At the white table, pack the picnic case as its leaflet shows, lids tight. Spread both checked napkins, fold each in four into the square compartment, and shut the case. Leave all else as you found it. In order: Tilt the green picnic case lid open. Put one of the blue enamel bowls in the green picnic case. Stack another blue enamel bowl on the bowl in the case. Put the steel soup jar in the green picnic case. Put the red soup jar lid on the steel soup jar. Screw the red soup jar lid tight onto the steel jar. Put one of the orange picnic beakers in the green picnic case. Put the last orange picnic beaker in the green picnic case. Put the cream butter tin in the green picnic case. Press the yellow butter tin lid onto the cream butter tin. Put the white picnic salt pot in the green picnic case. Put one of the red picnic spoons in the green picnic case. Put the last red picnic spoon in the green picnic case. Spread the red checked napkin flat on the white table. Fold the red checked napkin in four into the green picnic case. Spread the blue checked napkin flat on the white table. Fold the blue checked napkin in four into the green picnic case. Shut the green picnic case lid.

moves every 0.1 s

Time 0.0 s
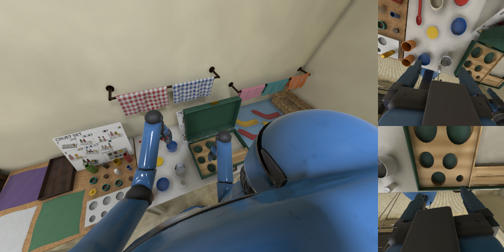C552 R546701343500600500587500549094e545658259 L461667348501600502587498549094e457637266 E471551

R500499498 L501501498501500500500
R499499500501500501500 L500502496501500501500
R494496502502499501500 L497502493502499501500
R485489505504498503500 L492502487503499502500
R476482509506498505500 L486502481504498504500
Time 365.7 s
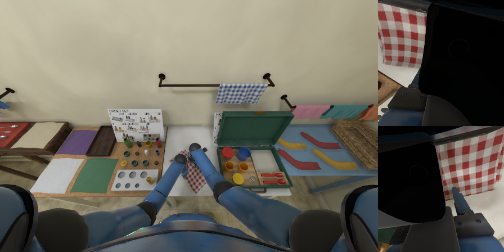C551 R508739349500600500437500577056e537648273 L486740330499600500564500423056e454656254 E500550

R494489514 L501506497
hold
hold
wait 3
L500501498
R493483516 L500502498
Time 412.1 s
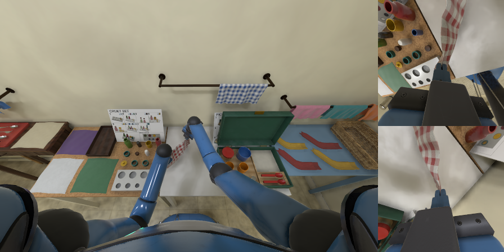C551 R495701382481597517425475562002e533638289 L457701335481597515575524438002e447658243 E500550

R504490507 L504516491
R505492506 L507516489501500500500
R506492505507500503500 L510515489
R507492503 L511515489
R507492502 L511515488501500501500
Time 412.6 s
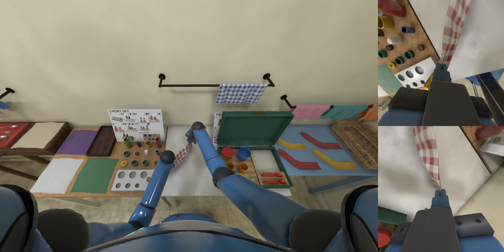C551 R501709378480597516425474561002e537642285 L461709330481597516575525439002e446658238 E500550

R507492502507500503500 L512514488
R508494501 L513513488501501501500
R509496499 L513512488501501501500
R510495498506500503500 L513512488501500501500
R510496497 L513512488501500501500
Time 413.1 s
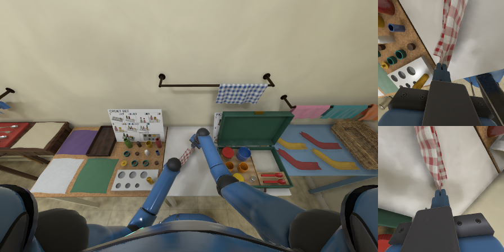C551 R507716372478596518426471561002e541647278 L468716325479596518574528439002e445658235 E500550

R510499496 L513512488501500501500
R510500495504500502500 L513512487501500501500
R511501495504500502500 L514512487501500501500
R511502494504500502500 L514511488501500501500
R511503493504500502500 L513511488501500502500
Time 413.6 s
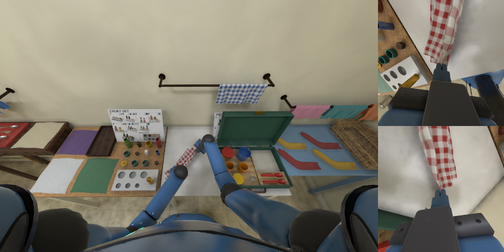C551 R514721367476595519427469560002e545651271 L474721319477595520574530440002e444658234 E500550

R511504492504500502500 L513512487501500502500
R512506492503500502500 L513512487502500502500
R512507491503500502500 L513511488
R512508490503500502500 L513511488501501501500
R512509490 L513512488501501502500
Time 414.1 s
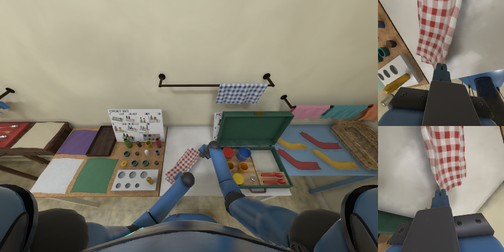C551 R521728361472593523428464559002e549654263 L482728313473594523572535440002e444658235 E500550

R512510489502500502500 L513512488502500502500
R512511489502500502500 L513512488
R511513489502500502500 L513513488501500502500
R511513489 L512514489501500502500
R510513489501500502500 L511513490501500502500
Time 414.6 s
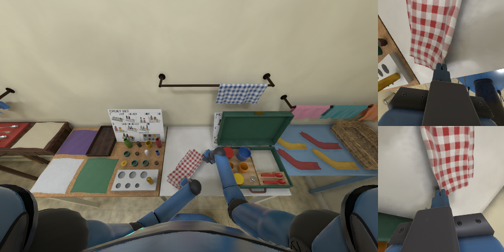C551 R528735356469592525429460558002e551655258 L488735308470592525571539441002e447658238 E500550

R509512491502500502500 L510511490501500501500
R507510491 L508510492501500501500
R505508493501501501500 L505509493501500501500
R503505495 L504505495
R502503496 L503503496
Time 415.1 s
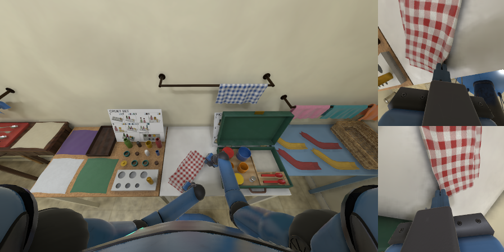C551 R531740353467590527430457558002e552656255 L492740305468591527570542442002e449658239 E500550

hold
hold
hold
R500499498500499500522 L500500498500500501522
hold
R500498498 L501499497
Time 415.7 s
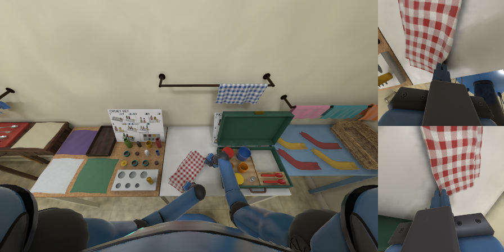C551 R532740352467590527430457557011e552656255 L492740305467591527570542442002e450658240 E500550

R501498498 L502498497
R501497497499500499500 L502497497499500498500
R501494497498501497500 L502495497498500497500
R502491496497501496500 L502491496498500497500
R503488496497500496500 L503488495497500496500
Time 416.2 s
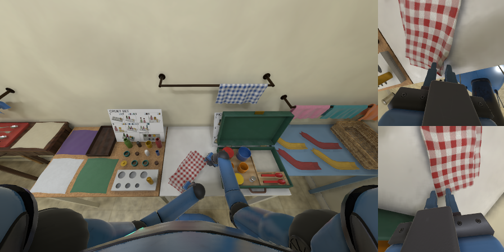C551 R533737352470592525429462559024e552656254 L493737304471592524571538441024e448658238 E500550

R502484497497499496500 L503485496496500496500
R500483497496500495500 L500483499496501496500
R499483497495504495500 L494483505496504495500
R499484497495509496500 L488484510496508495500
R498483496495511495500 L485484514495511495500
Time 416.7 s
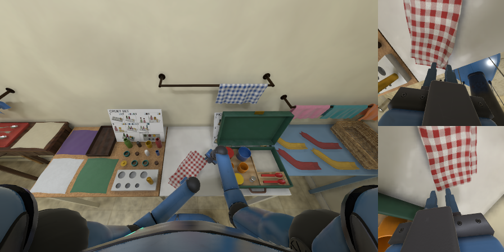C551 R533728351479596519429471564024e551656254 L491728305480596518571527435024e444658235 E500550

R498483494494512494503 L485483517494513495504
R497486493495514496500 L487485517495514496500
R496489492496515497508 L490489518497514498508
R496491490497515498500 L492491518497515499500
R496491489497515499505 L493491519498516499505
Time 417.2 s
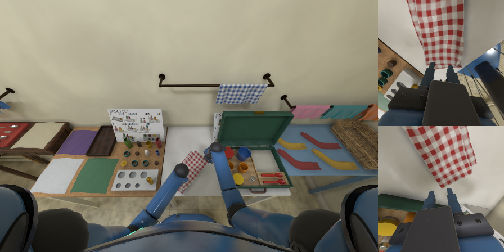C551 R532719348491599514447483583032e550656253 L484720316491599513554516417032e445658236 E500550

R495492486497515500500 L494491519498515499500
R494493485498515499505 L494492518498515500505
R494494485498515499500 L495493518498516500500
R494494485497515499505 L496494517498516500505
R493495485497515499500 L497495516498515499500
